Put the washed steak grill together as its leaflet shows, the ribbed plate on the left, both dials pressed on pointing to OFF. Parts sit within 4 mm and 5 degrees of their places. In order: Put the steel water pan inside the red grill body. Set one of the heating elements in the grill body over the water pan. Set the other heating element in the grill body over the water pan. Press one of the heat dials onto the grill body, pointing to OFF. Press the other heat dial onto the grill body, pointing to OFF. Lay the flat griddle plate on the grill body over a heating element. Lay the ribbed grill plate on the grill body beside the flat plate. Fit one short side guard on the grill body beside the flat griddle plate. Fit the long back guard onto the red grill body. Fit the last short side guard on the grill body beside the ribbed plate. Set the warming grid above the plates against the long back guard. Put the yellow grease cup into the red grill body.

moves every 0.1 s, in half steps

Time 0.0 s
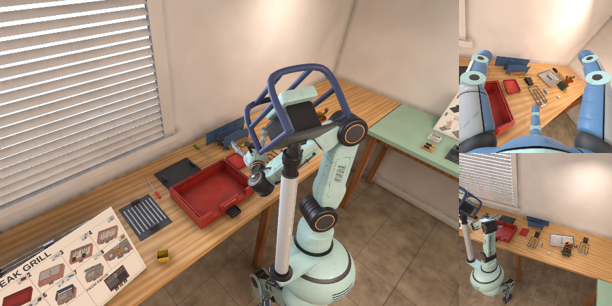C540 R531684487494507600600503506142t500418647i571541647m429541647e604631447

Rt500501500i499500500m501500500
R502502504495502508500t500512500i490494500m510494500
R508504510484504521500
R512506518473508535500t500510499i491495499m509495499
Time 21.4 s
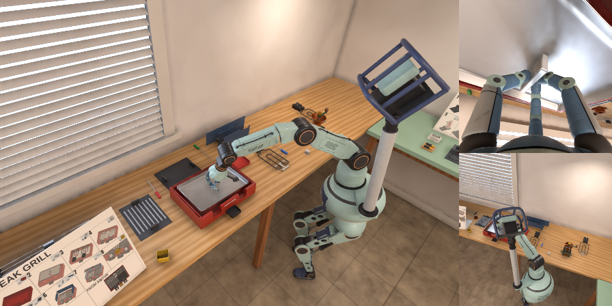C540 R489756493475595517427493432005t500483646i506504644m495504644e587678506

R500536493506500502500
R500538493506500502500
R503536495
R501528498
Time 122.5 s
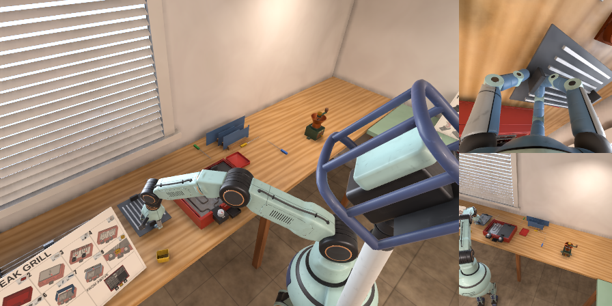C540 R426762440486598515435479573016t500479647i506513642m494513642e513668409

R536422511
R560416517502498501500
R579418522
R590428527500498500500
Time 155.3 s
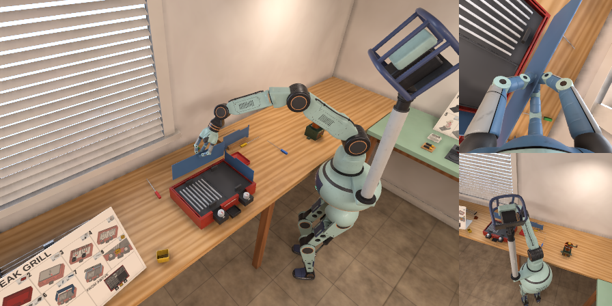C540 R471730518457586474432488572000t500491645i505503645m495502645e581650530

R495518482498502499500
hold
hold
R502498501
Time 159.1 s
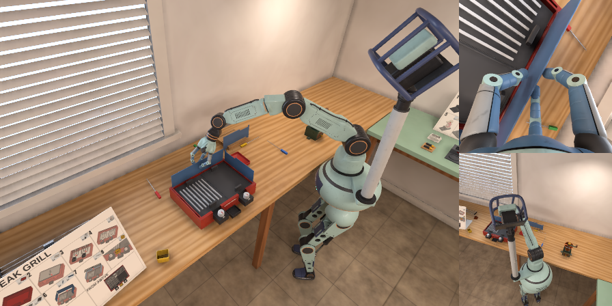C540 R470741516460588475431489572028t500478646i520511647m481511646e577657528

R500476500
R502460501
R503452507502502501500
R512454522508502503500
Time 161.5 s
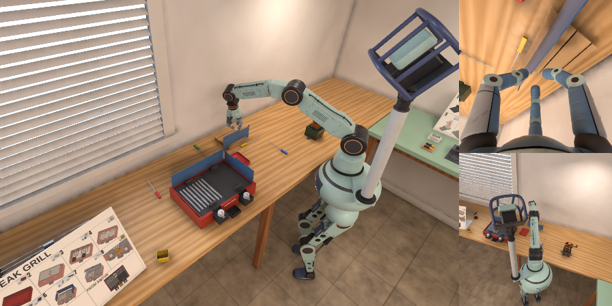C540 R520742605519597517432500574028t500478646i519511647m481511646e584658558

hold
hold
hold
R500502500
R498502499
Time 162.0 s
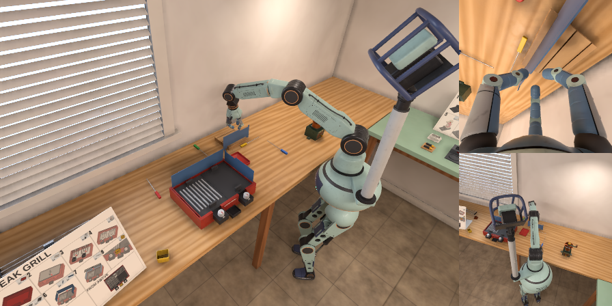C540 R520742605519597517432500574028t500478646i519511647m481511646e584658558

hold
hold
hold
R502526501502502501500
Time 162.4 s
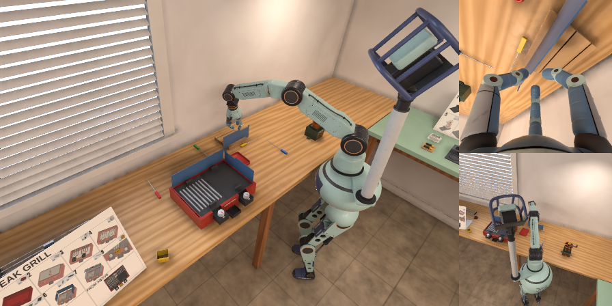C540 R519742605519597518433500574028t500478646i519511647m481511646e584658558

R505550503
R503556502
R502546501502500501500
R501530498
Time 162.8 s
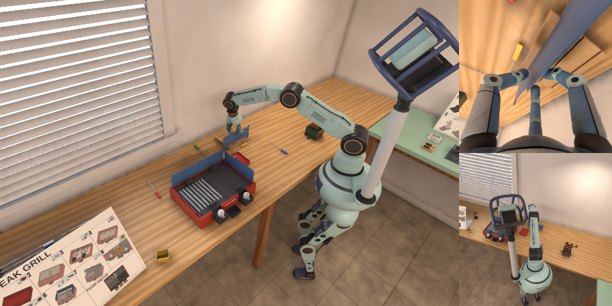C540 R520754605519596519433499574028t500478646i519511647m481511646e582661559

hold
hold
hold
Rt500505500i496497500m504498500
hold
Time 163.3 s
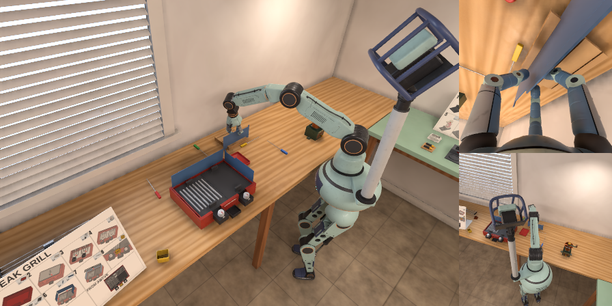C540 R520754605519596519433498574023t500481646i517510647m482510646e582661559

Rt500505500i495497500m504498500
Rt500505500i495498500m504498500
Rt500504500i495498500m504498500
Rt500505500i495497500m504498500
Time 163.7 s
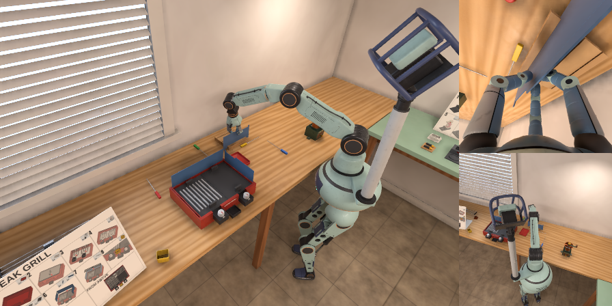C540 R520754605519596519433498574012t500487646i511507647m487508647e582661559

Rt500505500i495497500m504498500
Rt500505500i495497500m504497500
Rt500501500m504497500
Rt500499500i500499499m505497500
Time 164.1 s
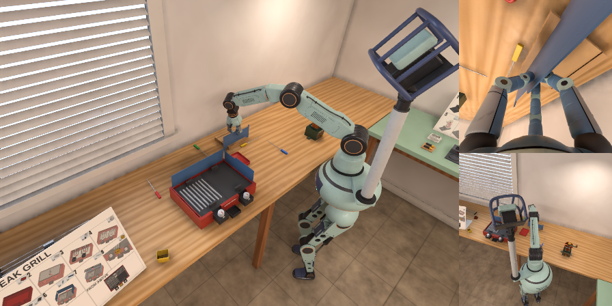C540 R520754605518596519433498574004t500489647i507505648m491506647e582661559

Rm505497500
Rt500502499i498498499m502499499
Rt500515492i482490489m515491488
Rt500526484i469482475m528483474
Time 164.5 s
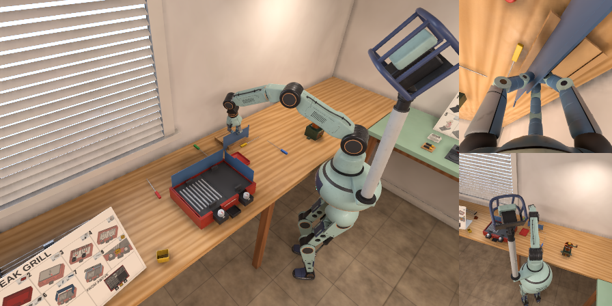C540 R520754605519596519433499574000t500490646i505504646m494504646e582661559

Rt500532476i463478461m535479462
Rt500531477i465479463m534480464
hold
hold
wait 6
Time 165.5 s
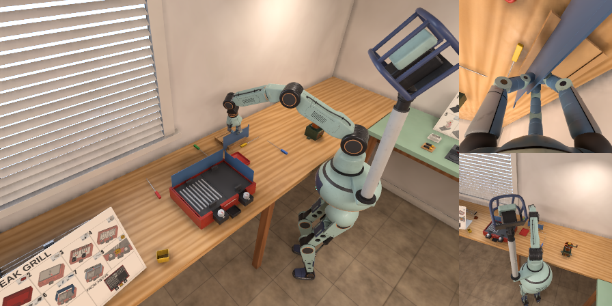C540 R520754605519596519433499574000t500491646i504503646m495504645e582662559

R500476500
R500454500
R500442500
R500444500
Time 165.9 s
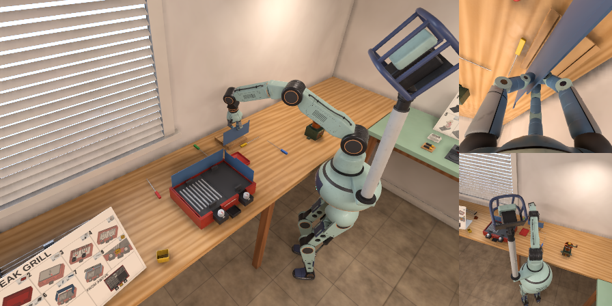C540 R520744605518597519433498574000t500492646i504503646m495504645e584658558

R500464500
hold
hold
hold
R498470499500498500500
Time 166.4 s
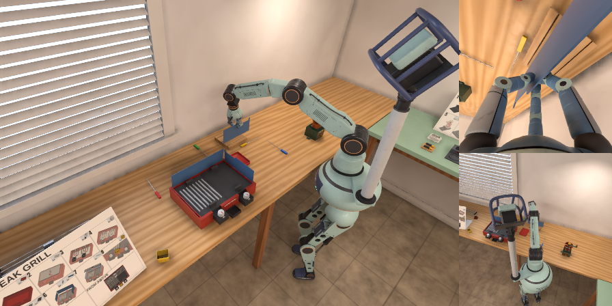C540 R520741605518596519433498574000t500492646i504503646m495504645e584656558

R493436496500494500500
R479408484499480502500
R465400473497464501500
R457406463497454501500
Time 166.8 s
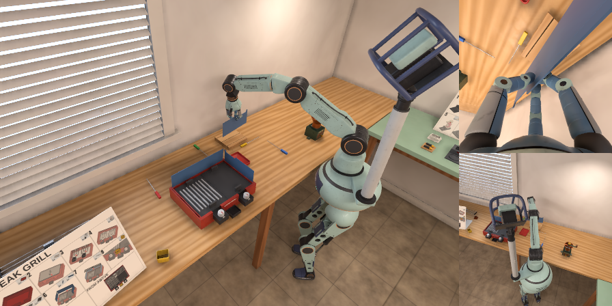C540 R517727603516597520425498567000t500492646i504503646m495504645e586652555

R457424460499450502500
R461438461499448502500
R467448462497450501500
R477460466497458501500
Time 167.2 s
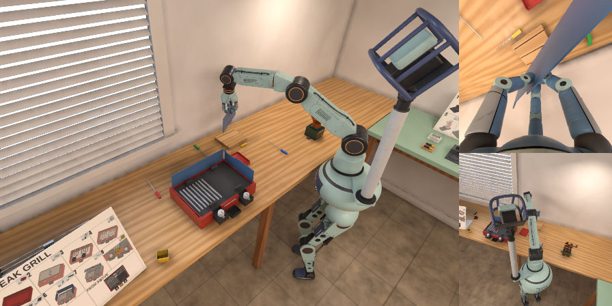C540 R507709593505597523404498529000t500492646i504503646m495504645e585649550

R485472476499470502500
R491484487499484502500
hold
R500500500
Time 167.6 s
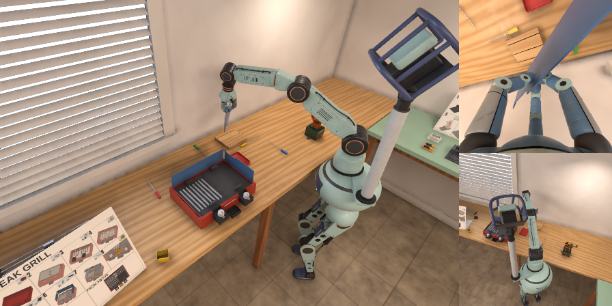C540 R504705590501597522401498515000t500492646i504503646m495504645e586648548

R502500501500500500500
hold
hold
hold
B501502501
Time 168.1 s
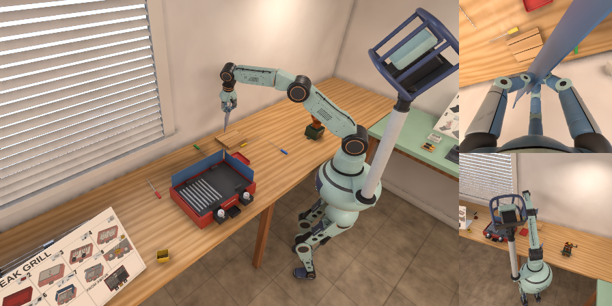C540 R504705590501597522401498515000t500492646i504503646m495504645e586647548

B501505502
B502509504
B503513506
B504516508
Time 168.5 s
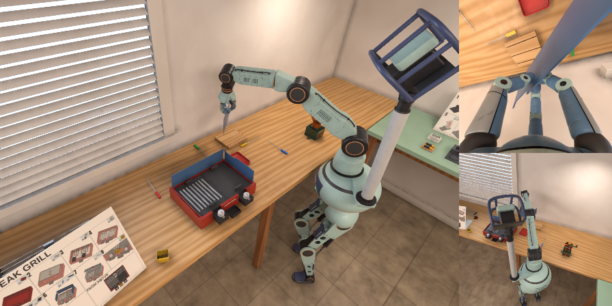C540 R502705585501597522401498514000t500492646i504503646m495504645e585647544

B505520509
B506523511
R499498497 B507525512
B507528513
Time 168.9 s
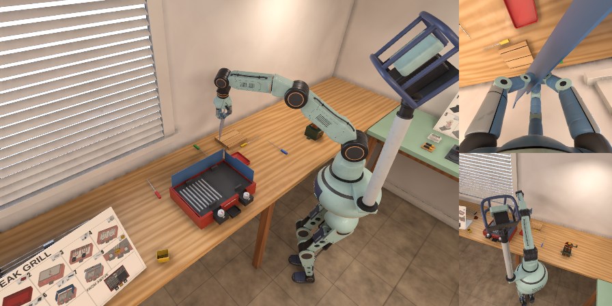C540 R497705570500597522401498511000t500492646i504503646m495504645e580647532

B507530514
B508533516
B508534516
B509536517
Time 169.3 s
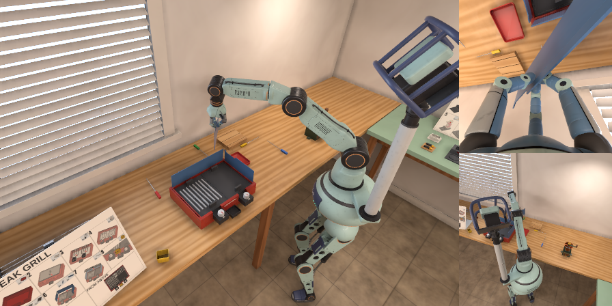C540 R489705549499597522400498506000t500492646i504503646m495504645e575647515

B509537517
B509538518
B509538518
B509538518
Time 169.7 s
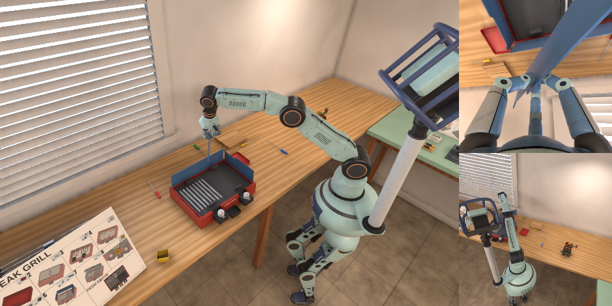C540 R482705523498597522400498500000t500492646i504503646m495504645e569647494

B509538518
B509537518
B509536517
B509535516
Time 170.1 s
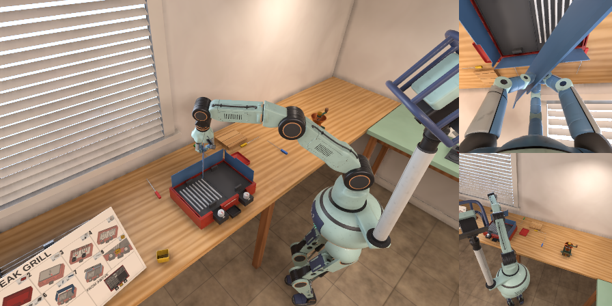C540 R477705501497597522400498496000t500492646i504503646m495504645e564647473

B508533515
B508531515
B507529514
B507526512
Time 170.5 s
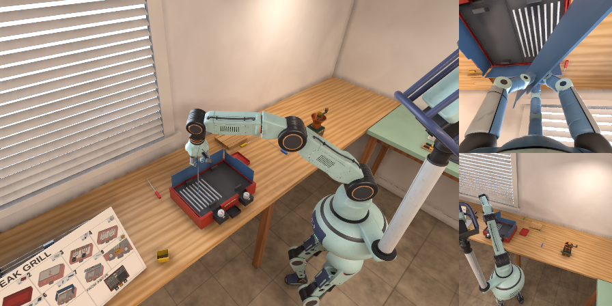C540 R472705476496597522400498490000t500492646i504503646m495504645e562647456

B506523511
B505520510
B504517508
B503514506
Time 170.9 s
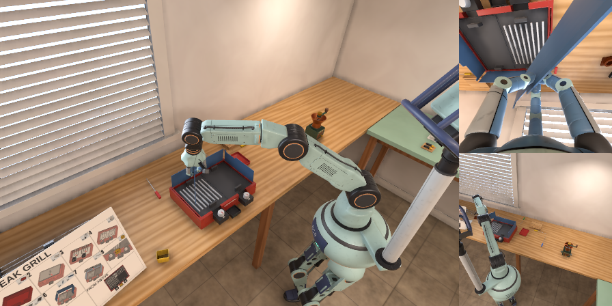C540 R470705462495597522401498487000t500492646i504503646m495504645e560647444

B503510505
B502506503
hold
hold
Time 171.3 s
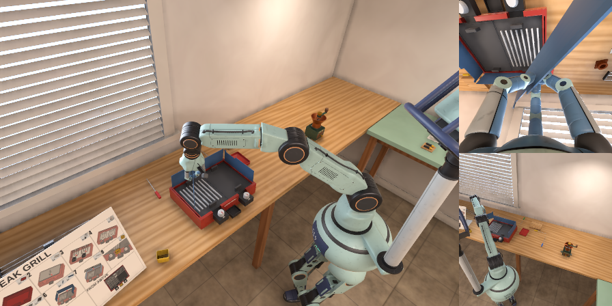C540 R469705457495597522401498486000t500492646i504503646m495504645e560647441

hold
hold
hold
R494516498500490500500
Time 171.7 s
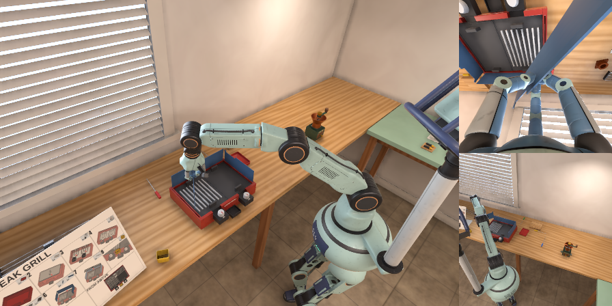C540 R469705458495597522401498487000t500492646i504503646m495504645e560647441

R488534500498478499500
R482550503497468501500
R478560505497460501500
R481560504497456501500
